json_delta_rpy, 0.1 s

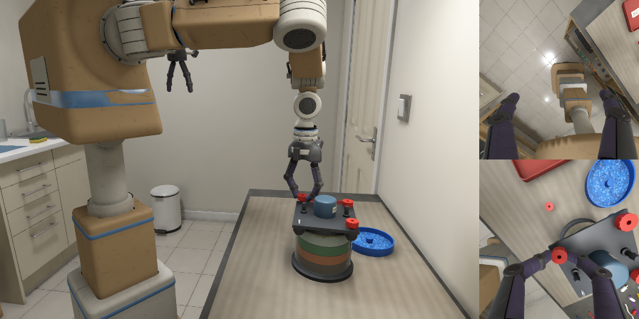R 357 -424 173, 0 1 -100, 7 -100 -1, 18, tips 0 -17 146, 0 17 146. L 326 117 444, 0 0 -100, 0 -100 0, 126, tips 0 75 146, 0 -74 147. Base. Camera -256 -869 467, 64 72 -25, 75 -67 -2

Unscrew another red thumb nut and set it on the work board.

{"right": {"position": {"x": 0.2, "y": 0.4, "z": -0.3}, "rotation": {"roll": 0.1, "pitch": 0.1, "yaw": 0.2}, "grip": 0.03}}
